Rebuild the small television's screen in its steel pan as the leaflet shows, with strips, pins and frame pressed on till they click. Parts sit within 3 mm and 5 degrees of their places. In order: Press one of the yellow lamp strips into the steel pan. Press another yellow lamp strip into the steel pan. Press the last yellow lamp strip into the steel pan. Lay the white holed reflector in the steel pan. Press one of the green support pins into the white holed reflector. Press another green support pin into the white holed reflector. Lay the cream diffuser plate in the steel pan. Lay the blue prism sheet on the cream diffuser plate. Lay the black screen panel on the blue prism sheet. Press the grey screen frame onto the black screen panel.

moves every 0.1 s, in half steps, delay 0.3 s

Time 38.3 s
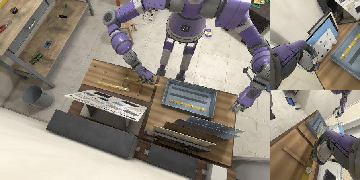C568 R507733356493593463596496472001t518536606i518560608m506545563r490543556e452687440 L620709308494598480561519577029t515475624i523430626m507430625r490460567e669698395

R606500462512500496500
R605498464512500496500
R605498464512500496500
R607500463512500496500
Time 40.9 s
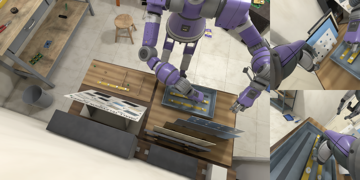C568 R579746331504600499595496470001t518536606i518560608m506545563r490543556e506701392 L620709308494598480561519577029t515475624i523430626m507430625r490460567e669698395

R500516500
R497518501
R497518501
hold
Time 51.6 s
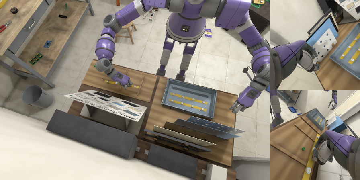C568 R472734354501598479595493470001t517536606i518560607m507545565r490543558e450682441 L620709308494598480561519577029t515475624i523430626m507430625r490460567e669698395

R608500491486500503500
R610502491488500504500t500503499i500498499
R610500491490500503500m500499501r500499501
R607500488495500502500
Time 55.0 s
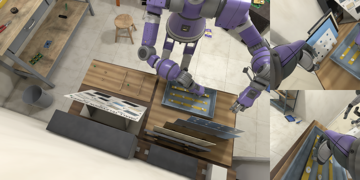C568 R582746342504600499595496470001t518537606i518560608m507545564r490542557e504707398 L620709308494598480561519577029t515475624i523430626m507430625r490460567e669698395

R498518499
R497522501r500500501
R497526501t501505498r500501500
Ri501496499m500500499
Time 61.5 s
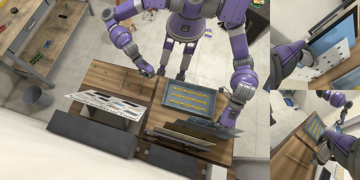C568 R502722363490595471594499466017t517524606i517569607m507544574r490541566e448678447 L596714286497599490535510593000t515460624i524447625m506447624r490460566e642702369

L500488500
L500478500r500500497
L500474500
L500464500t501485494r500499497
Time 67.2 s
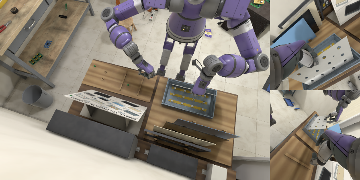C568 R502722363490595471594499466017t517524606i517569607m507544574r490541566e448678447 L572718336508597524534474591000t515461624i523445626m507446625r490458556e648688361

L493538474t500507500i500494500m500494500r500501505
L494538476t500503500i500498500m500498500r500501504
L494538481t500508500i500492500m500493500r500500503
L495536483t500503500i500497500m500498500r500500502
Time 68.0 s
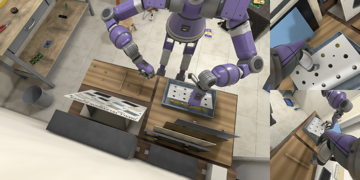C568 R502722363490595471594499466017t517524606i517569607m507544574r490541566e448677447 L569734326508596527534472590028t515475624i523431626m507432625r490460566e644693362

L496506492
L498502489
L497498486
L495496485
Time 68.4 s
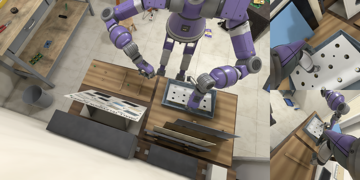C568 R502722363490595471594499466017t517524606i517569607m507544574r490541566e448677447 L569737324508596526534472590039t515481624i523426626m507426625r490460566e643694362

L495488485
L495480485
L497484490
hold
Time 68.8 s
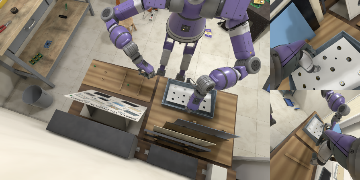C568 R502722363490595471594499466017t517524606i517569607m507544574r490541566e448677447 L568736321508596526534473590040t515481624i523426626m507426625r490460566e641693361

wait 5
R489506500t501503500i500499500 L501488503496502499500
R475514499497500501500t500502500i500498500r500500499 L501472503491504501500t500497500i500503500m500502500
R450528497491502501500r500499500 L505446504485510505500t500492500i500509500m500508500e524476498
R431538496489502500500 L512430502478514507500t500488500i500512500m500511500e539468499
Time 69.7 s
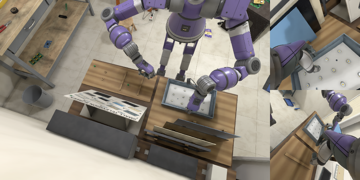C568 R502722363490595471594499466017t517524606i517569607m507544574r490541566e448678447 L567734320508596526534473590040t515481624i523426626m507426625r490460566e640692360

R408540494492502499500t501503499i501496499m500500499r500500499 L529424490472518507500t500498500i500501499m500502500
R403538490499502497500t501500500i500500501m500500501r500501500 L543436475471520509500t501495499i500503499m499502499r500500499
R409542488504504495500t500502499i500497499m499500500r500501499 L554438462469522510500t501500500i500503500m500502500r500500501
R424550491508502495500t500500501i500500501m500500501r500500501 L559446460469522508500t500497501i500503501r500500501
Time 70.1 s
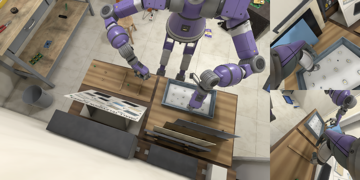C568 R490728362490593466594497465014t517526606i517567607m507544574r490540566e447675453 L569722320506599513542486590022t515472624i523436626m507434625r490460566e648687360

R446542495t500501500i501498499 L560446458468522507500t500498501i500503501m500503501
R467526496503502499500t500500501i500501501 L558448457469522510500t499500500i500501500m499500500
R486512497 L555452461471520509500t500493498i500505499m500504499r500500499
L551458466474516507500t500498500i500500499m500502500r500500499
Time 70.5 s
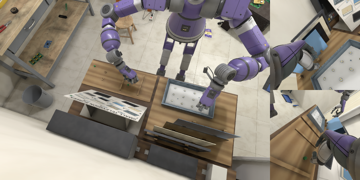C568 R474736360493595468593495464011t517528605i518565607m506544574r490541565e447677453 L579711312501600492554506584019t515471624i523437625m507436625r490460566e659681365

R500500500 L535470474481512506500
L521480482488508504500
L510492491r500500501
hold
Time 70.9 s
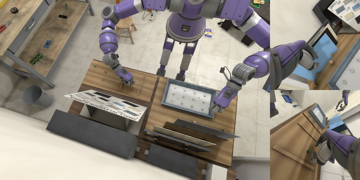C568 R470740360493595470593495463011t517528606i518566608m507544574r490540566e448678452 L590701304493596472564526572011t515466624i523441625m506439625r490460566e672672373

hold
hold
hold
hold
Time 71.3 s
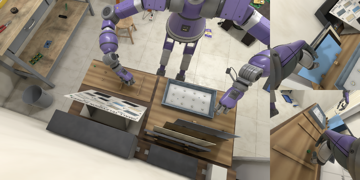C568 R470740360493595470593495463011t517528606i518566608m507544574r490540566e448678452 L592698301490594467566531568014t515468625i523438625m506439625r490460566e674669376

hold
R500516500
R500528500
R503534499 L500500500
R501530498
R500526500
R500520500
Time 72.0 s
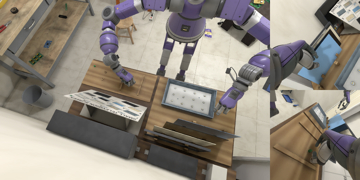C568 R470743360493595470593495463011t517528606i518566608m507544574r490540566e449681451 L592698301490594467566531569014t515468625i523438625m506439625r490460566e674669376

R500512500
hold
Rt500503500i500497500 L500500500
Rt500505500i500495500
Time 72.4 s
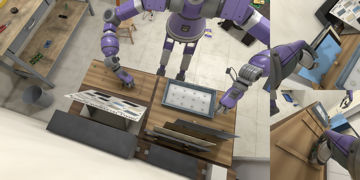C568 R470748360493595470593495463011t517528606i518566608m507544574r490540566e450683451 L592698301490594467566531568014t515468625i523438625m506439625r490460566e674669376

Ri500495500
Ri501495500
Ri501494500
Rt501501500i501494500
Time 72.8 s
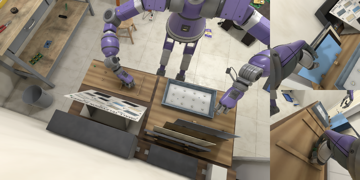C568 R470748360493595470593495463007t517531606i518562608m507544574r490540566e450683451 L592698301490594467566531569014t515468625i523438625m506439625r490460566e674669376

Rt501498499i500499499
Rt500502498i500498497m500500498r500500498
Rt501506497i501495496m500500497r500500497
Rt501507497i501494497m500500497r500500497
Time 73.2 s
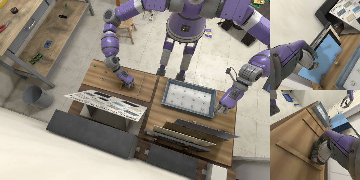C568 R470748360493595470593495463003t517533607i519557609m507544574r490540566e450683451 L592698301490594467566531569014t515468625i523438625m506439625r490460566e674669376

Rt500507497i501493497m500500497r500500497
Rm500500497r500500497
Rm500500497r500500497
Rm500500497r500500497
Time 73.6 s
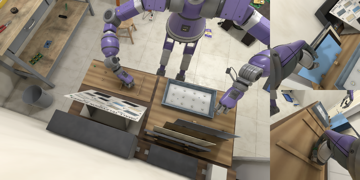C568 R470748360493595470593495463001t518534605i519557607m507544571r490540563e450683451 L592698301490594467566531569014t515468625i523438625m506439625r490460566e674669376

hold
Ri502492496m500500497r500501497
hold
Rm500500497
Rr500501499
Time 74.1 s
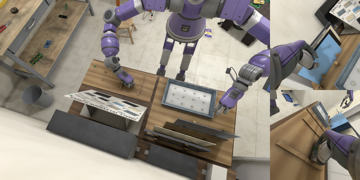C568 R470748360493595470593495463001t517534606i518557608m507544567r490540559e450683451 L592698301490594467566531569014t515468625i523438625m506439625r490460566e674669376

hold
Ri500492496m500501499r500501499
hold
R500494500
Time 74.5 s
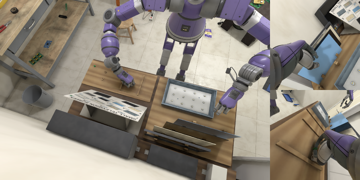C568 R470748360493595470593495463001t517534606i520557608m507544564r490542557e450683451 L592698301490594467566531569014t515468625i523438625m506439625r490460566e674669376

R500488500
R500482500
R503480499
R510478497
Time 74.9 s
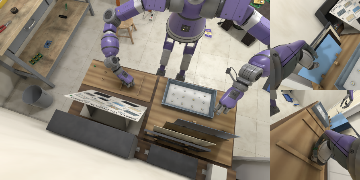C568 R470748360493595470593495463001t517534606i518557608m507545563r490543556e450683451 L592698301490594467566531569014t515468625i523438625m506439625r490460566e674669376

R522476493500498500500
R541466487497498501500
R561458480495498502500
R577456475493498502500
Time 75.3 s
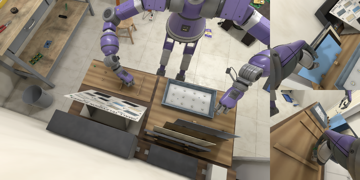C568 R471743359493595469593495463001t517534606i518557608m507545563r490543556e449681451 L592698301490594467566531569014t515468625i523438625m506439625r490460566e674669376

R591460472493496502500e505508468
R598474470494496500500e511518457
R603484468494496500500
R603494468496498500500
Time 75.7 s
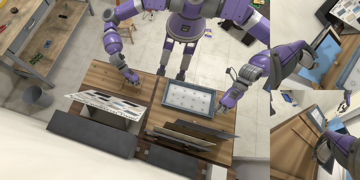C568 R485735355492594466593495465001t517534606i518557608m507545563r490543556e449681447 L592698301490594467566531569014t515468625i523438625m506439625r490460566e674669376

R604496466496498500500
R600500466497496501500
R603500468502496501500
R600500466504498500500
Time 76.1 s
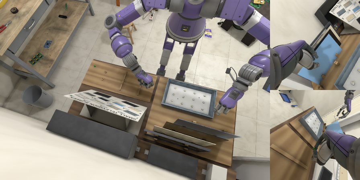C568 R506732348492592462594495467001t517534606i518557608m507545563r490543556e454689435 L592698301491594467566530569014t515468625i523438625m506439625r490460566e674669376

R602502467505498498500
R602506467505496498500
R604510466507496498500
R595514467507498498500
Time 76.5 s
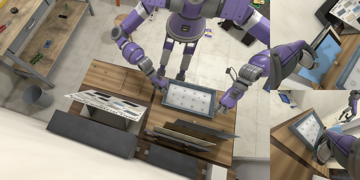C568 R527732341493593464595495469001t517534606i518557608m507545563r490543556e465696420 L592698301491594467566531569014t515468625i523438625m506439625r490460566e674669376

R583520471505498498500
R557534483
R531544492503498499500
R510544497
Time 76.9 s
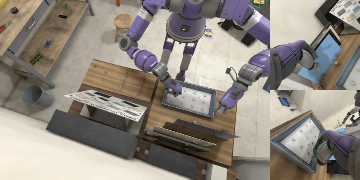C568 R548734334495595468595496471001t517534606i518557608m507545563r490543556e480701407 L592698301491594467566531569014t515468625i523438625m506439625r490460566e674669376

R503532499
R500518500
hold
hold
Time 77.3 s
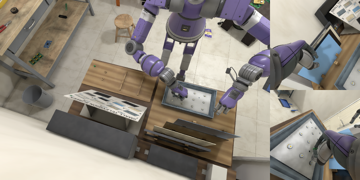C568 R554742332496595470596496472001t517534606i518557608m507545563r490543556e484703406 L592698301490594467566531569014t515468625i523438625m506439625r490460566e674669376

hold
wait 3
R498502499496500499500
R498504499495502496500
R498506499494502493500
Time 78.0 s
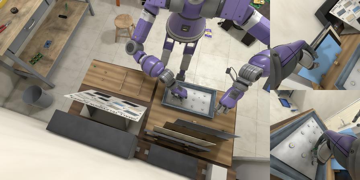C568 R554744332496595470596495472001t517534606i518557608m507545563r490543556e484704406 L592698301490594467566531569014t515468625i523438625m506439625r490460566e674669376

R498506499494500493500
R499506497493500495500
R499508497495500496500
R498510499
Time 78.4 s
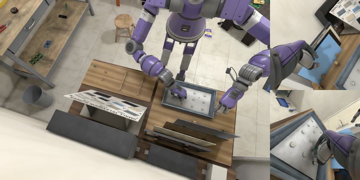C568 R554745332499594466595491471001t517534606i518557608m507545563r490543556e483705409 L592698301490594467566531569014t515468625i523438625m506439625r490460566e674669376

R500510500498500499500t501505498i501494497
R500506500t500502499i500498499
Rt500499500i500501500
Rt500498500i500501500
